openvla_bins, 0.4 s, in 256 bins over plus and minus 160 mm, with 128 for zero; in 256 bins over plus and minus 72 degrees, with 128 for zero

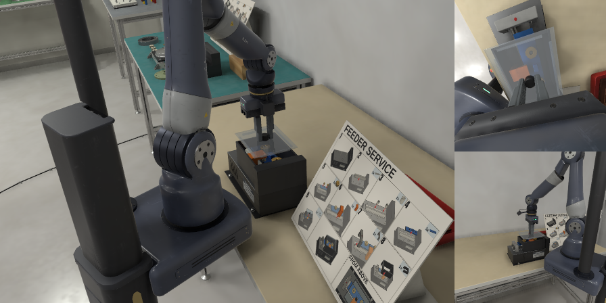R 104 -45 1311, 10 87 48, 95 -23 23, 21. Base. Camera 1629, -10 -87 -48

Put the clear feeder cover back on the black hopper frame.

129 130 130 128 127 128 0 128 128 128
